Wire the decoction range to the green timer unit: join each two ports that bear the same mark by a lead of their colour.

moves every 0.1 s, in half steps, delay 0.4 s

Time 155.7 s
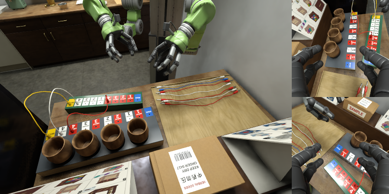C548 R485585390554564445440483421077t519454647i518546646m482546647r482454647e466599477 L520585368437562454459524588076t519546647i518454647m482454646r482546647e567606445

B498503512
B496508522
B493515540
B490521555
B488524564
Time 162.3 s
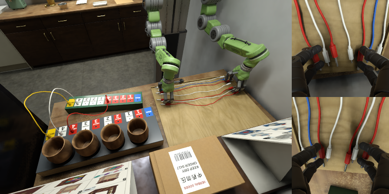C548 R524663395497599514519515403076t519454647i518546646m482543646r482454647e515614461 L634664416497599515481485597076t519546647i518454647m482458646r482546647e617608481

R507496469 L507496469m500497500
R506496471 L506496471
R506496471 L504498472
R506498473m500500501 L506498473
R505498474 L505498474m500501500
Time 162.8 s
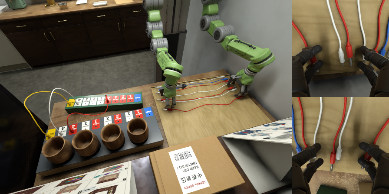C548 R526664386497599515519516403076t519454647i518546646m482546646r482454647e516611453 L636664407497599515481485597076t519546647i518454647m482454647r482546647e619605473

R502496484m500499500 L502494484
R501490496 L499488496
R498474506 L498474506
R496460515 L498462516
R491468539 L495470540
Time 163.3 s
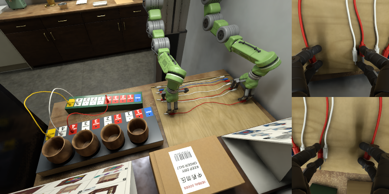C548 R527664379497599515519515403076t519454647i518546646m482546647r482454647e517607446 L638664400497599515481485597076t519546647i518454647m482453647r482546647e621601466

R486486565 L492486564
R482496580e495514534 L490496578e486530565
R481498582 L490498580
R483504574 L490506574
R485514562 L493514562
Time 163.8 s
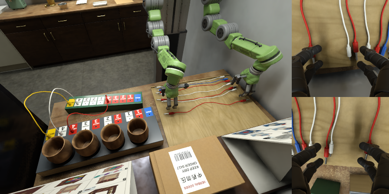C548 R526658385497599514519515403076t519454647i518546646m482545647r482454647e516607453 L636658407497599514481485597076t519546647i518454647m482454647r482546647e619601473

R490522537 L496522536
R496530513 L498528514
R499526502 L499524502
R501516498 L501516498
R502508492 L502508492
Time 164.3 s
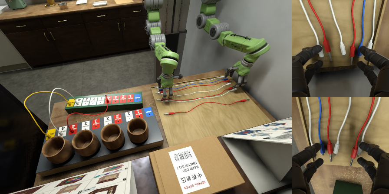C548 R522660402497599514519514403076t519454647i518546646m482545647r482454647e513612468 L634660423497599514481486597076t519546647i518454647m482454647r482546647e616607488

R504506485m500503501 L502506484m500498500
R506506473m500505501 L504504472
R508506465m500509501 L505504466i500495501m500496500
R506506464 L505506466i500493501m500496500
R506506471m500512500 L504508470i500489501m500494500
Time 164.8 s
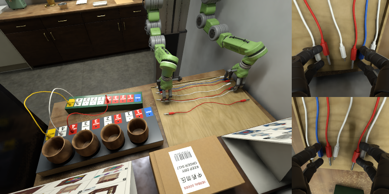C548 R522663400497599514519514403076t519454647i518546646m482540646r482454647e514614466 L635663422497599514481486597072t519546647i518458646m482457647r482546647e616608486

R505506481m500516501 L501504482i500486501m500497500
R502502492m500516501 L500500492i500481501m500501500
R499486498m500515501 L499482496501500498500i500483500
R496462493498500499500m500505500 L502464492497500497500
R490450468487500496500m500496500 L508454473487500496500i500494500
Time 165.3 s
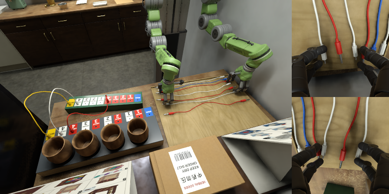C548 R523662392497599514519514403076t519453647i518545646m482541646r482454647e515611459 L636663414497599514481486597067t519546647i518463646m482452647r482546647e618606479

R480454447478500496500m500493500e495492488 L513454454478500496500i500504500e507498483
R476460437474500495500m500493500 L516460444476500495500i500506500
R481468443478500496500 L515468448478500496500i500505500
R489480464486500498500 L507478469484500498500i500503500
L503492490
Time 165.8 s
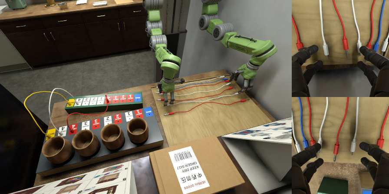C548 R522654385499600506519506402077t519454647i518546646m482550647r482454647e514608457 L638655407499600506481494598081t519546647i518448647m482454647r482546647e619604478

R499498504
hold
hold
hold
hold
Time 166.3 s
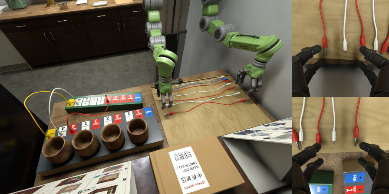C548 R519650376501600496519496402077t519454647i518546646m482547647r482454647e512608454 L640650400501600495481505598076t519546647i518454647m482454647r482546647e619604476

R499500502
hold
hold
hold
R500508531506500502500
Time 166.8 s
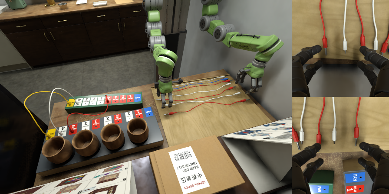C548 R519651377501600496519496402077t519454647i518546646m482547647r482454647e512608454 L640650400501600495481505598076t519546647i518454647m482454647r482546647e619604476

R501516563514500502500
R503522586522498504500
R502522590524498505500 L499498504
R502530573520500503500
R500536550514500502500
R501538525
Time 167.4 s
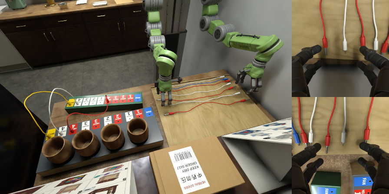C548 R519653387499600504519504402077t519454647i518546646m482547647r482454647e512609460 L640650400501600495481505598076t519546647i518454647m482454647r482546647e619604476

R500532508
R499522502
R499512504
R498504514
R495500524
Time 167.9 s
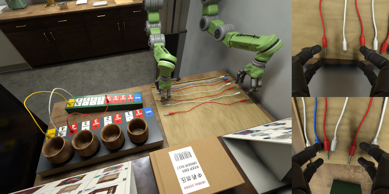C548 R519662398497599514520514403077t519454647i518546646m482547647r482454647e513611466 L640650400501600495481505598076t519546647i518454647m482454647r482546647e619604476

R494498529
R494498529
R496498522
R497494510
R499478502
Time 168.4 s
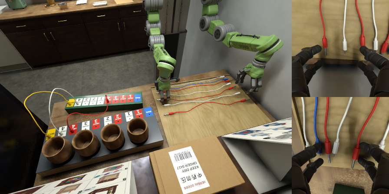C548 R519664402497599514520514403077t519454647i518547646m482547647r482454647e512613470 L640650400501600495481505598076t519546647i518454647m482454647r482546647e619604476

R500462494
R500458469492500498500
R500464442486500498500
R500470425482500497500
R499472421480500497500
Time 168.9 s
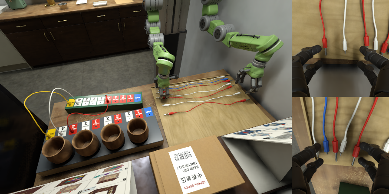C548 R518660404497599514520514403077t519454647i518547646m482547647r482454647e512611471 L640651400501600495481505598076t519546647i518454647m482454647r482546647e619604476

R500474427480500497500
R500478440482500497500
R500486465
R499492487494500498500
R499498502
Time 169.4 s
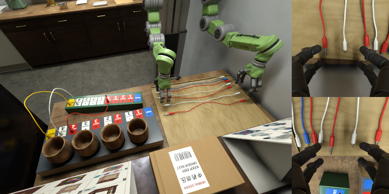C548 R518652385500600500520500402077t519454647i518547646m482547647r482454647e512608460 L640651400501600495481505598076t519546647i518454647m482454647r482546647e619604476

hold
Rt500501500i500497499m500498500r500503499 Lt500498500i500503499m500502500r500498499
R501502502t500506495i500491492m500492493r500509492 L499500502t500493493i500508492m500508492r500492492
R505504504t500510489i500487485m500488487r500512486 L498504501t500489489i500512486m500512487r500488486
R508506502502502501500t500511486i500488486m500488485r500512486 L495506503502498501500t500488485i500512486m500512485r500488486
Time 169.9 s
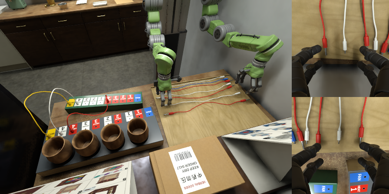C548 R518650380501600495520495402077t519454647i518547646m482547647r482454647e512608458 L640650400501600495481505598076t519546647i518454647m482454647r482546647e619604476

R510508503t500511489i500489492m500490490r500510491 L493508504t500490490i500511492m500510491r500490491
R512508503500502500500i500489498m500490496r500510497 L493508502t500493495i500510497m500510496r500490496
R511508505500502500500t500504498i500489499m500490499r500510499 L493508502500498500500i500510499m500510499r500490499
R511508505t500503499i500489500m500488500r500512500 L493508502t500497500i500511500m500512500r500488500
R510508503502502501500t500506500i500495500m500495500r500505500 L493508504502498501500t500495500i500506500m500505500r500495500
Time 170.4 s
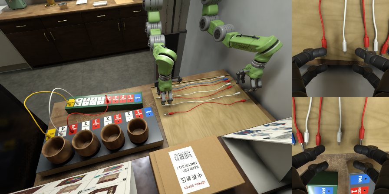C548 R520652380501600496519496402046t519468633i518530631m482531632r482470631e512608458 L639652400501600496480504598045t519531632i518470632m482469632r482530632e619604476

R510508503t500508500i500496500m500495500r500505500 L493508504502498501500t500493500i500505500m500505500r500495500
R510508503500504500500t500510500m500497500 L495508503t500490500m500503500
R510508503t500505497i500489495m500489495r500511495 L495510503500498500500t500495497i500511495m500511495r500489495
R512508503500502500500t500499500i500499500m500498500r500501500 L493508502500496500500t500500499i500501500m500502500r500499500
R511508505502502501500t500502501 L493508502t500498501
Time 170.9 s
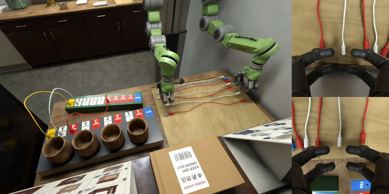C548 R522654381500600497517497402025t519477631i518517631m482519631r482482631e514609458 L637654400501600497478503598025t519523631i518482631m482481631r482518631e618605476

R509508505t500508497i500492496m500491496r500508496 L493508502502498501500t500493498i500508496m500509496r500492496
R510508503500502500500t500502500i500502501m500502501r500498501 L493508502502498501500t500498501i500498501m500498501r500502501
R510508503500502500500t500500501 L493508502t500500501i500497501
R510508503502502501500 L495508503500498500500
R512508503502502501500m500503501 L495508503502498501500m500497501
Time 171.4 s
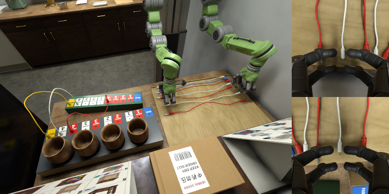C548 R525657381500600498515498401012t519484630i518512629m482512629r482487629e515609458 L636657400501600498476502597012t519516630i518487630m482488630r482513629e618606476

R512508503 L493508504502498501500
R511510505500502500500 L493508504
R509510505500504500500 L493508502500498500500
R509510505 L493508502
R510508503502502499500 L493510502502498501500
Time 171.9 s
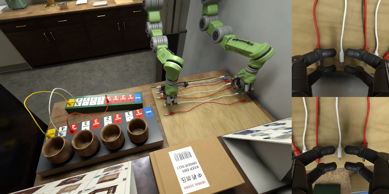C548 R528660381500600499513499401015t519484631i518515631m482515631r482485631e516610458 L634660400500600499474501597014t519515631i518485630m482485631r482516631e617607476

R510510503 L493512502502498501500
R508520502500502500500 L495520503500498500500
R503528503 L497528503
R501530502 L499532504
R499528502 L499528502
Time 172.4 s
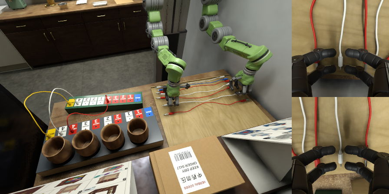C548 R531663382500600500511500401015t519484631i518515631m482516631r482485631e517610457 L633662400500600500473500596014t519515631i518485630m482484631r482516631e616607475

R499522502 L499520502
R499512502 L499512502
hold
hold
hold
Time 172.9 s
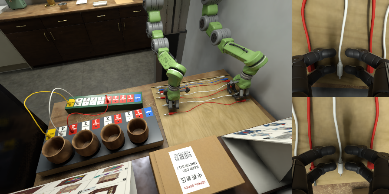C548 R531670382500600500510500401015t519484631i518515631m482516631r482484631e517614458 L632670400500600500472500596015t519515631i518485630m482484631r482516631e616611476

Rt500503500i500497500m500497500r500503500 Lt500497500i500502500m500503500r500497500
Rt500506500i500495500m500495500r500505500 Lt500494500i500505500m500505500r500495500
Lm500505500r500495500
Rt500504500i500495500m500495500r500505500 Lt500496500i500505500m500505500r500495500
Rt500503500i500495500m500499500r500499500 Lt500497500i500505500m500500499r500499500
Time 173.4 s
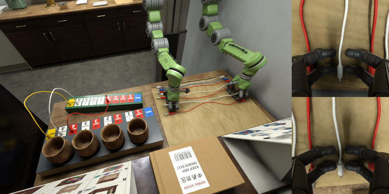C548 R531670382500600500510500401014t519485630i518515631m482515631r482485630e517614458 L632670400500600500472500596014t519515631i518485630m482485631r482515631e616611476

Rt500503500i500495500 Lt500497500i500505500m500500499r500500499
Rt500503500i500495500r500499500 Lt500497500i500505500
Rt500504500i500495500 Lt500496500i500505500
R499504504t500504500i500494500 Lt500496500i500506500
Rt500500499i500498499m500499499r500501499 Lt500495499i500506499
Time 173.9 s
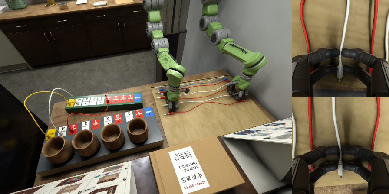C548 R531670382500600499510499401001t519492631i518509631m482512631r482487631e517614458 L632670400500600500472500596001t519508631i518491631m482487631r482512631e616611476

Rt500510492i500483488m500484490r500516490 Lt500495496i500510494m500508496r500492496
Rt500519484i500471475m500471478r500529478 Lt500485487i500524481m500523485r500477485
Rt500524478i500465464m500466468r500534468 Lt500477478i500533466m500532472r500468472
Ri500466466m500467470r500534470 Lt499476477i500535463m500533469r500467469
Rt500522480m500468471 Lt499477479i500534466m500533471r500468471
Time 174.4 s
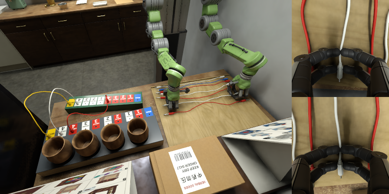C548 R531670382500600499510499401000t519493631i518507631m482510630r482488630e517614458 L632670400500600500472500596000t519507632i518492632m482488630r482512630e616611476

R501494504t499522481i500467468m500468472r500533471 L499494504t499478481i500533468m500532472r500468473
R501486504 L499486502
R499472502 L499470502t500478480
R499458502t500522481 L500456500i500533467
R503442503499502498500 L496444499497498503500
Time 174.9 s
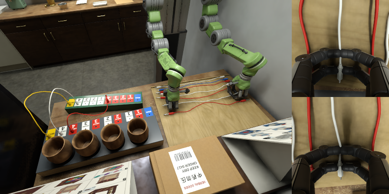C548 R531671382500600500510500401000t519495629i518506629m482509628r482489628e517614458 L632671400500600500472500596000t519504629i518495629m482490628r482510628e616611476

R510434503498504493500 L491436495495496505500
R518430503494506484500 L479430486489490511500
R527428501490510476500i500467467 L467426476481486517500
R532424499487514471500 L463424469478484521500e501484502
R534420499486516469500 L462422466475484522500
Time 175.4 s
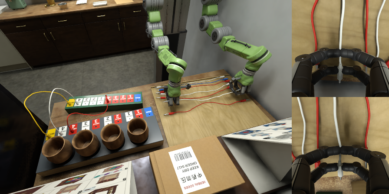C548 R532659382502600499509498400000t518495629i518506629m482509628r482489628e517609458 L632659399499600498471502596000t519504630i518494630m482490628r482510628e616606476

R532416497486516469500 L462416464473484523500
R530412496486514469500 L464412465473484523500
R528408496486514469500 L468408466475484524500
R526406495486514467500e490468514 L472406465475484522500e503488497
R524404494488514468500e493478509 L476402466473484522500e503486497
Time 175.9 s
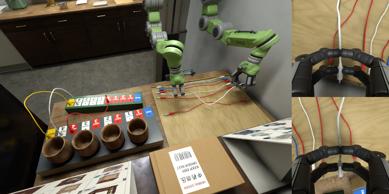C548 R541639381525596486495486401000t519495629i518506630m482509628r482489628e515604462 L622639390483596476457514589000t519505630i518494630m482490628r482510628e616601478

R521402493488514470500e490478506 L478400469473484522500e502492499
R514400494487514471500e492492498 L481400472475484522500e504484495
R512398493485514471500 L483398470475484522500e504478493
R510400494487514471500t500523479e492496492 L489400474476484520500e504476495
R507402496489514474500e492492492 L492402477476486518500
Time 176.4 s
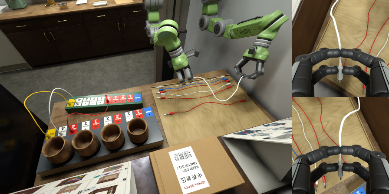C548 R549614378548583470477479405000t519495629i518506630m482509628r482489628e512598465 L615614380471583452440524577000t519505630i518494630m482490628r482510628e617597478

R505422497489510478500 L494422484481490515500
R502444499492506485500 L495446488487492511500
R500472500496504493500 L497472495492496506500
hold
hold
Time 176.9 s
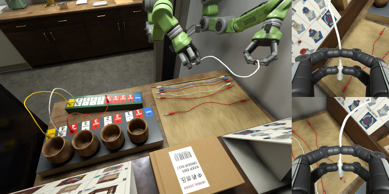C548 R551589376561566455461476411000t519495630i518506630m482509628r482489628e510596464 L611589373465565433427526563000t519505630i518494630m482490628r482510628e618592476

hold
hold
hold
hold
hold
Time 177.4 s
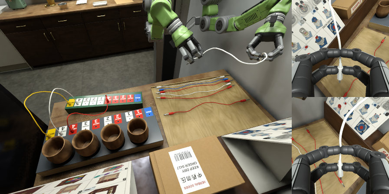C548 R552585376562563453458476412000t519495630i518506630m482509628r482489628e510595464 L611585371465562430425526561000t519505630i518494630m482490628r482510628e618591476

hold
B500498495
B502492482
B503484464
R492500500501500498500 B504477448
B505472439
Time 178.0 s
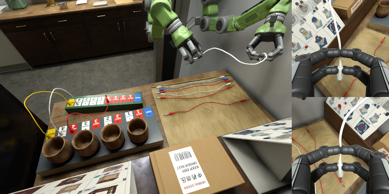C548 R551585376562563453458476412000t519495630i518506630m482509628r482489628e509595464 L611585371465562430425526561000t519505630i518494630m482490628r482510628e618591476

B505472438
B504475446
L509496507 B503482460
B502491479
B501496488
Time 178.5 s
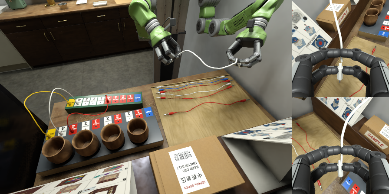C548 R515585374554563444444476420000t519495630i518506630m482509628r482489628e485595469 L573585361454562437436526572000t519505630i518494630m482490628r482510628e594591461

B504493480
B508485461
B510478445
B511474438
B511474438
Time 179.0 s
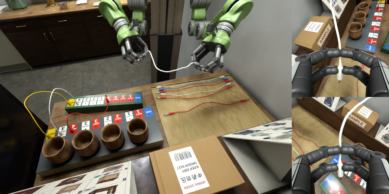C548 R492585378547563438436476427000t519495630i518506630m482509628r482489628e474595474 L548585358447562442444526579000t519505630i518494630m482490628r482510628e581591455

B510477447
Ri500466466 B507485462
B504493481
B503497487
Rr500534471 B506493478
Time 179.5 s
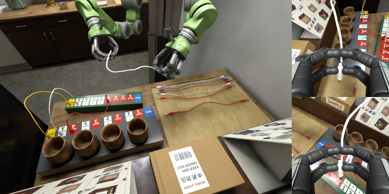C548 R446586385535563430422477441000t519495630i518506630m482509628r482489628e449595484 L497586354437563454462526589000t519505630i518494630m482490628r482510628e551591444

Rm500467471 B512486459
L481502503501500498500 B516480444
B518477438
R484502506 B518478439
B515482449
